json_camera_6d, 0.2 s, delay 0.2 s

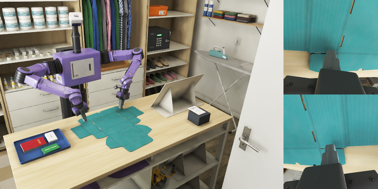R -397 174 1633, 17 80 57, -74 49 -46, 0. L -165 96 1817, -23 94 26, -72 2 -69, 0. Base. Camera 923, 4 -90 -44
{"right": {"position": [-0.397, 0.174, 1.633], "rotation": [0.647, 0.348, -0.678, -0.743, 0.485, -0.460], "gripper": 0.000}, "left": {"position": [-0.165, 0.096, 1.817], "rotation": [0.654, 0.351, -0.670, -0.719, 0.017, -0.694], "gripper": 0.000}, "base": [0.000, 0.000, 0.000]}

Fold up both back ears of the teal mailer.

{"right": {"position": [-0.386, 0.178, 1.612], "rotation": [0.654, 0.346, -0.672, -0.744, 0.457, -0.488], "gripper": 0.000}, "left": {"position": [-0.145, 0.096, 1.803], "rotation": [0.654, 0.352, -0.669, -0.728, 0.054, -0.683], "gripper": 0.000}, "base": [0.000, 0.000, 0.000]}
